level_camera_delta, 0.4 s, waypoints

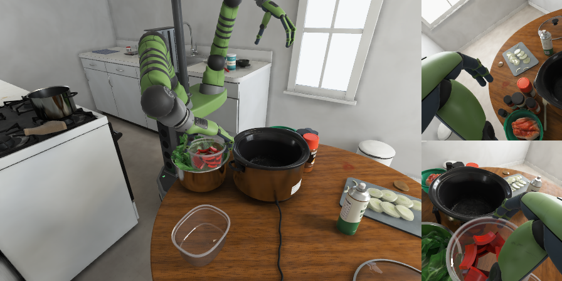R -34 402 619, -2 93 37, 100 1 4, 115, tips 15 -24 142, 23 106 144, 6 106 143. L 247 153 1021, 0 100 0, -81 0 59, 118, tips 15 27 141, 23 -110 144, 6 -110 144. Camera 1430, -2 52 86, 100 4 0

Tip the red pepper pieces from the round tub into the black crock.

R617478518482500499485t502510503i500491502m501495500 L500500500500500500500
